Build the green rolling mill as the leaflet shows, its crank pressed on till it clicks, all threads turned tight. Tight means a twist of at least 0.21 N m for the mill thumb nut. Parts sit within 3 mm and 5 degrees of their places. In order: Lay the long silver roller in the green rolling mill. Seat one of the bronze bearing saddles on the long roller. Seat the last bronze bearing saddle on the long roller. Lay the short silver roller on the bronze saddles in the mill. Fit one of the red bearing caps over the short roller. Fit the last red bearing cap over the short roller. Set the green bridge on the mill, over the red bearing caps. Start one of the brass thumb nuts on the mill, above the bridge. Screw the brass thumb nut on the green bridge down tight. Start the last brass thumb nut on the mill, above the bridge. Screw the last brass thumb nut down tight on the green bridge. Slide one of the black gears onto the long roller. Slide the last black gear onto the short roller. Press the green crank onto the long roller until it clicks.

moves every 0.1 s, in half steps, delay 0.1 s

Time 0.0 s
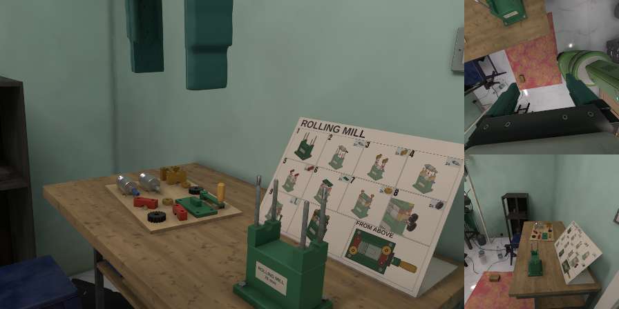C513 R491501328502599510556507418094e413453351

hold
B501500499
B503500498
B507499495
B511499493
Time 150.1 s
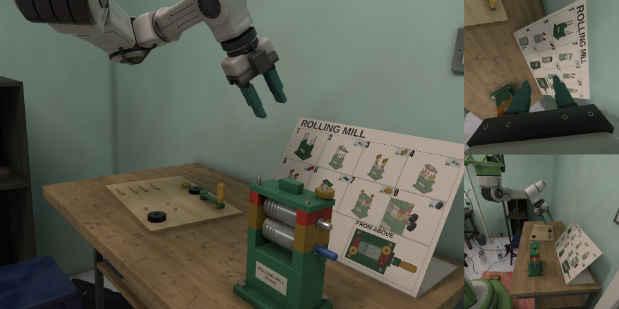C513 R523519448548584526571446546045e440486488

R471516567472448483500
R471516565472450483500
R471518567470450486500
R469518568470448486500e437548464
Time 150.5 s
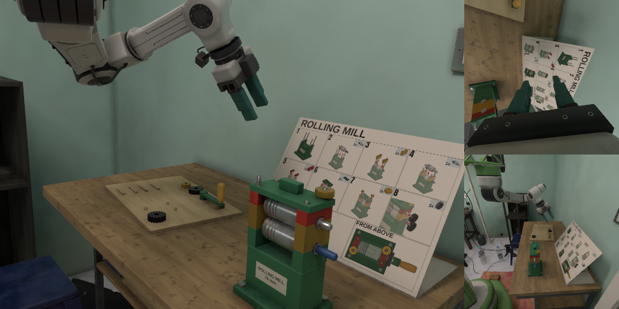C513 R517523462548584526541453578045e421500483

R469520568471448488500e448540466
R467520566469448490500
R465522565468448494500
R463524565469448496500
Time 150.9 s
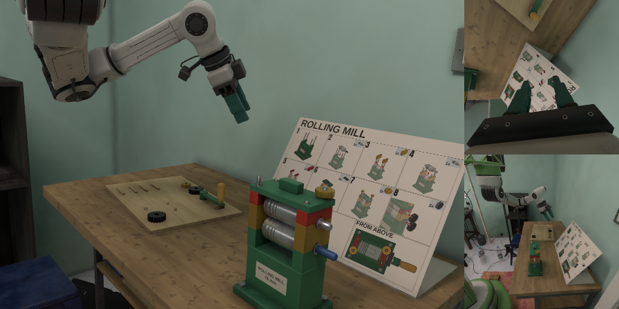C513 R510527476545586524503471596045e410509476

R463524565469448498500
R463526565469446500500
R461528566470446504500
R459528568471446508500
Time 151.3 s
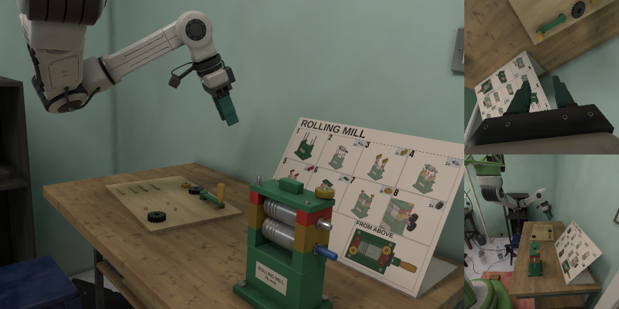C513 R502533490537591520466493594045e406515471

R457530568471446510500
R457532566474446512500e503492505
R455534567476446513500e502484510
R453538569477446515500e498466519
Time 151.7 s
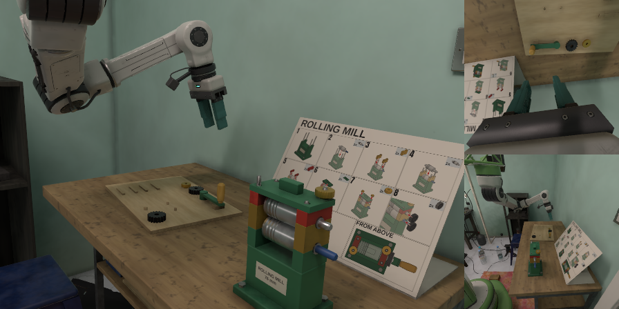C513 R492540506522597512428508569045e407514472

R450544574479446517500e504468520
R447546577483444518500e512478516
R443556579485444517500
R442566582487446515500
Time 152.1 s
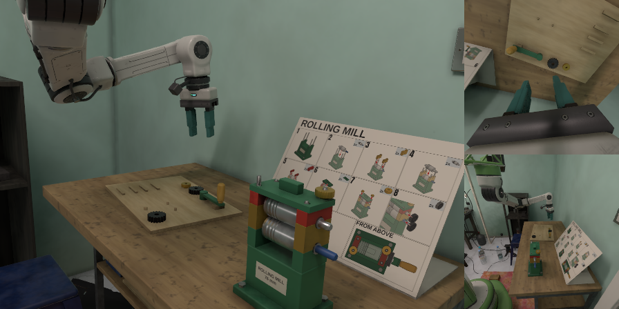C513 R481551522506600503406505534045e409509476

R445578579492454512500
R452586571497464507500
R464588554499478504500
R477584537
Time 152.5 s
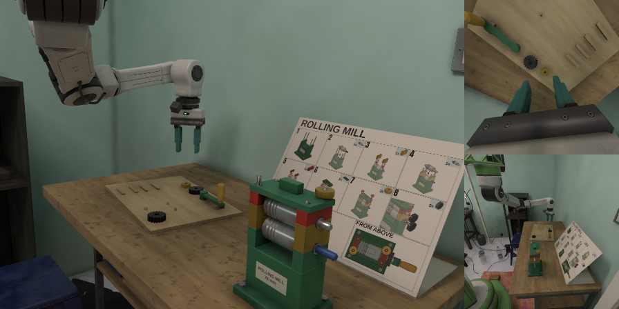C513 R471566536500600499400500508045e413511476

R490566519e511514496
R495546507
R500522502
hold
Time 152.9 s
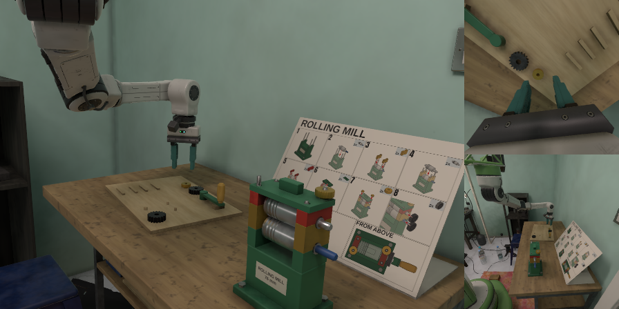C513 R469579539500600499400500507045e417514476

hold
hold
R500500500
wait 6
R502498500
hold
hold
hold
R502508498
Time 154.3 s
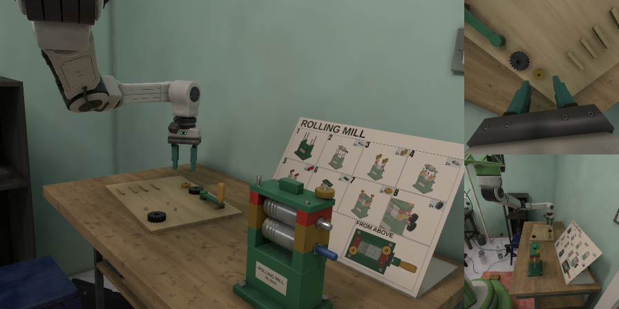C513 R469579540500600500400500507045e417514476

R504520497
R508532498500502500500
R510540498
R508542498
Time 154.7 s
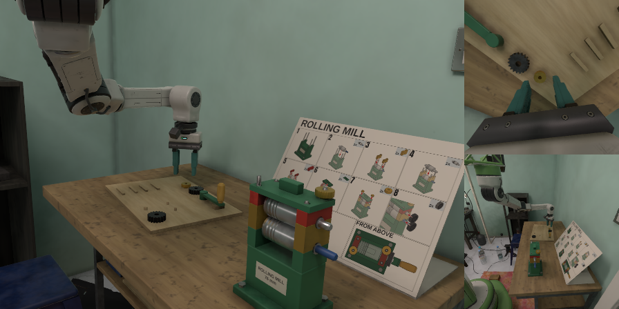C513 R470584539500600500400500508045e419516475

R504540497502500500460
R502532500502500500460
R500524498500500500460
R500512500
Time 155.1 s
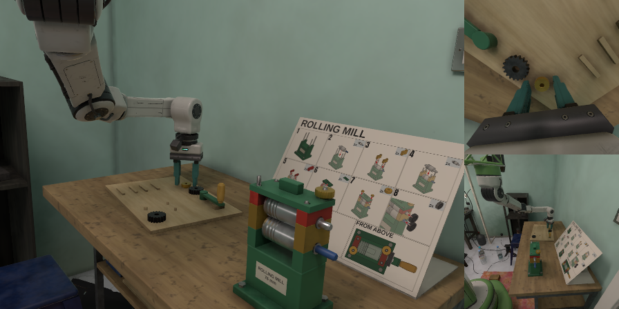C513 R471592539500600500400500508041e422520474

R500502500500500500460
R500498500
hold
hold
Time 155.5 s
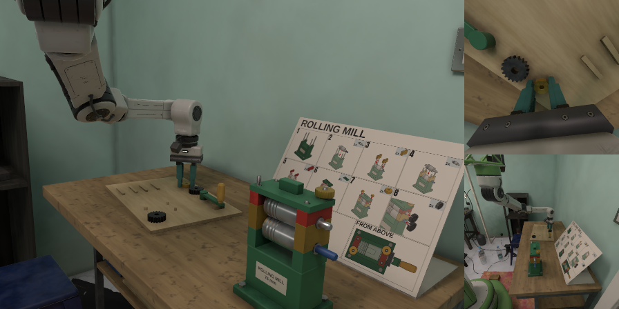C513 R471593539500600500400500508028e422520474

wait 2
R500482500
R500464500
R502444498
R504428491e477476507
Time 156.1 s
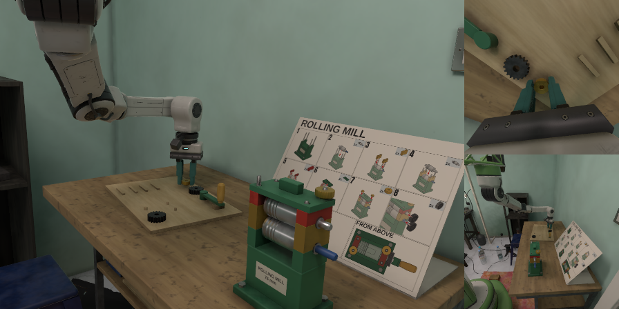C513 R471588539500600500400500508028e420518474

R509412474e466474505
R515402454500498500500e464478502
R523408434e469488496
R527416423498498500500e474494493
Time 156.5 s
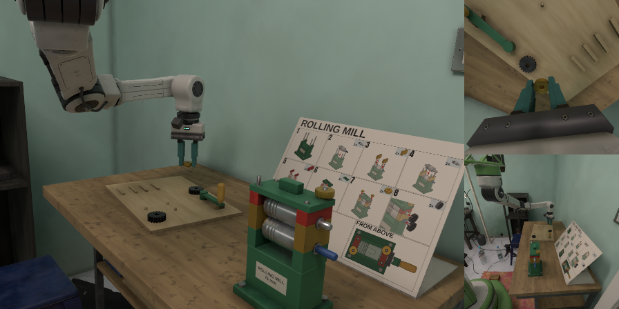C513 R473572534500600501400500507028e414514475

R530428412498498500500e479490496
R533434405e473464508
R536442400498496500500e471438518
R535448396e478432521
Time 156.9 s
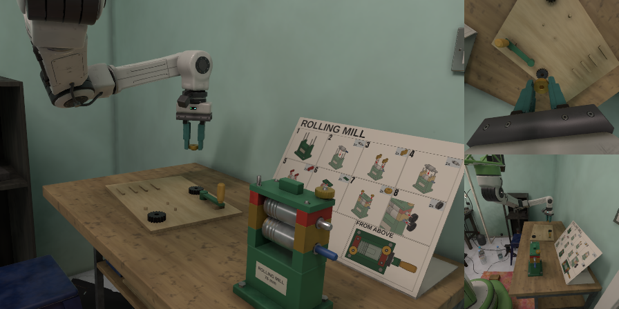C513 R479556516500600501400500506028e409511475

R537454394498496498500e492446518
R539460392498496498500e504448520
R539464392e514458519
R539466392498496500500e525452523
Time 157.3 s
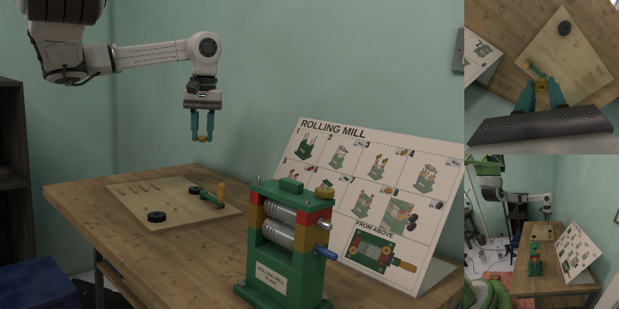C513 R487545492500600501400500503028e407496480

R540470389498496500500e540464524
R540472389498496500500e550482522
R540474387498496498500e560474522
R540476387498496498500e570464524
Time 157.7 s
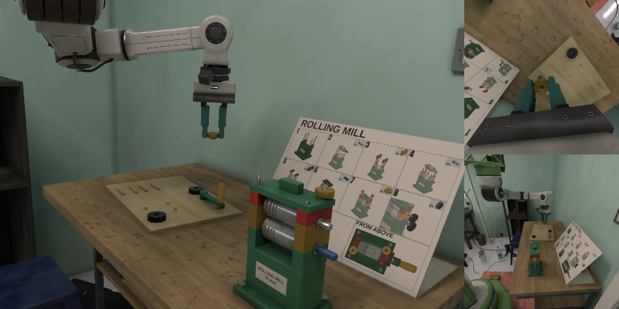C513 R494540472500600500400500501028e414491483

R540482387500496500500e587476523
R540486387e601498515
R540486387498498500500e610502509
R540490387498496498500e620502499
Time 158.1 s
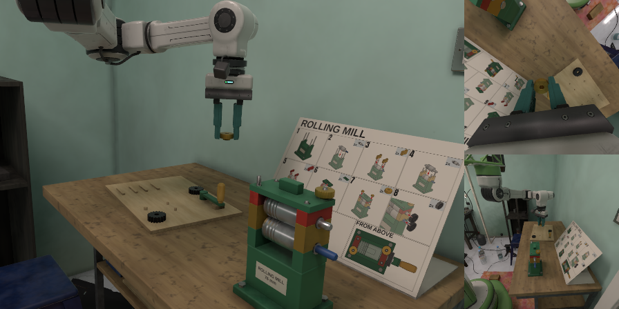C513 R504535445500600500400500498028e437486488

R540496387e627504492
R538500390
R536508398
R530516412500498500500
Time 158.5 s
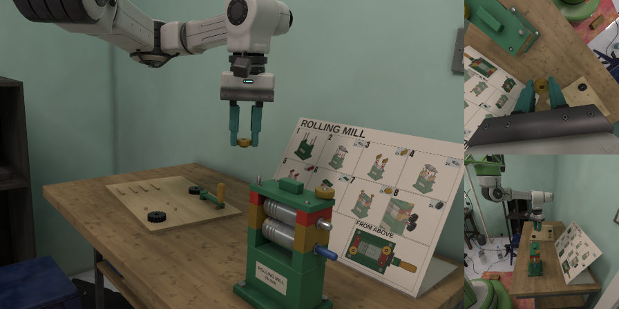C513 R511535425500600500400500496028e458487487

R523520436
R514518458
R506510480
hold
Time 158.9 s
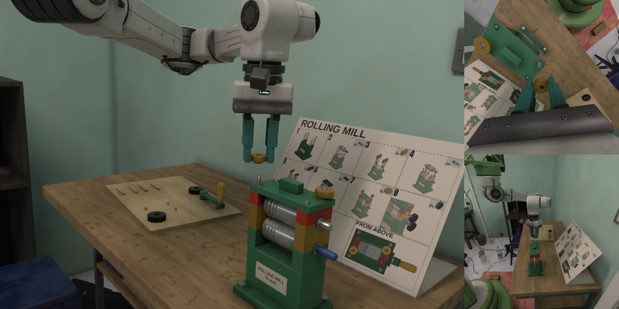C513 R516539410500600500400500495028e476491481

hold
hold
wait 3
R499500496500494500500
R500500490500486500500
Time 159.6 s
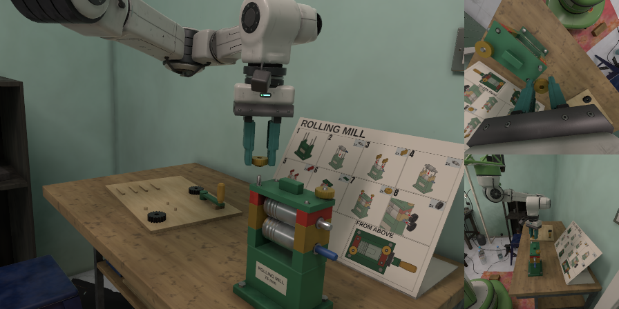C513 R516539410500600500400500495028e475491481

R501500485500478500500
R501500484500474500500e517502492
R498502482500474500500e517500492
R498502482500474500500
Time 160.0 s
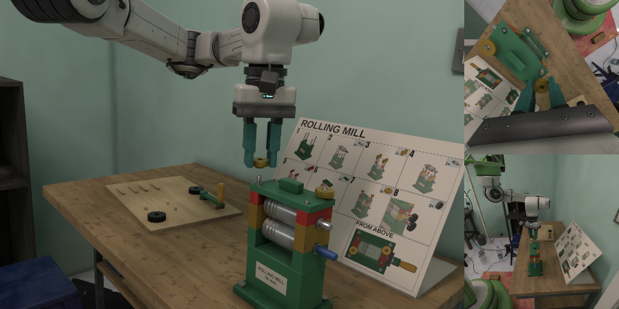C513 R516539407500600500402500481028e478492479

R500504482500478500500
R501504485500484500500
R498506492
R499508496
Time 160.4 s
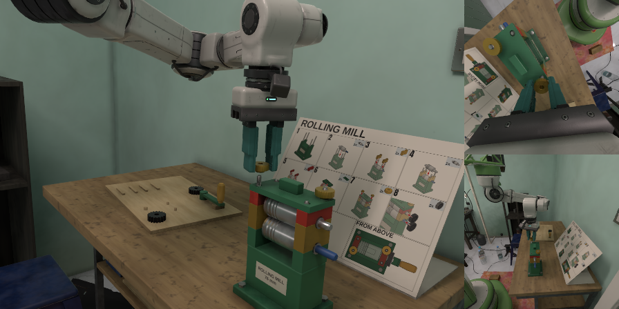C513 R516540404500600500406500466028e481494477

R500510500
R500510500
R500508500
hold
